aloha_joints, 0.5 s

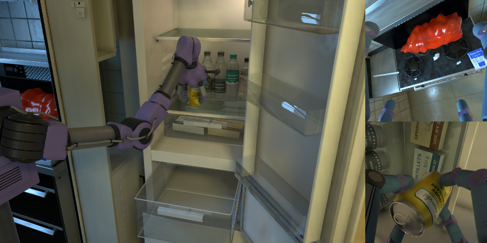R joints 66 11 66 67 -132 -105, 829 -329 1215, 48 16 -86, -80 48 -36, 64, tips 0 -42 178, 45 0 178, 0 42 178, -39 1 178. L joints 46 99 96 -132 117 -99, 468 674 1475, 65 22 -73, 45 -88 13, 195, tips 0 110 179, 110 0 179, 0 -110 179, -110 0 179. Camera -399 -982 1674, 79 46 -39, 50 -87 -2
[0.807, 1.737, 1.679, -2.298, 2.037, -1.723, 1.00, 0.000, 0.110, 0.179, 0.110, 0.000, 0.179, 0.000, -0.110, 0.179, -0.110, 0.000, 0.179, 1.160, 0.199, 1.149, 1.161, -2.297, -1.839, 0.33, 0.000, -0.042, 0.178, 0.045, 0.000, 0.178, 0.000, 0.042, 0.178, -0.039, 0.001, 0.178]

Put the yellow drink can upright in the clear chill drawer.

[0.809, 1.735, 1.679, -2.301, 2.040, -1.725, 1.00, 0.000, 0.110, 0.179, 0.110, 0.000, 0.179, 0.000, -0.110, 0.179, -0.110, 0.000, 0.179, 1.128, 0.228, 1.242, 1.276, -2.411, -1.743, 0.25, 0.000, -0.024, 0.171, 0.022, 0.000, 0.169, 0.000, 0.016, 0.167, -0.016, -0.001, 0.168]
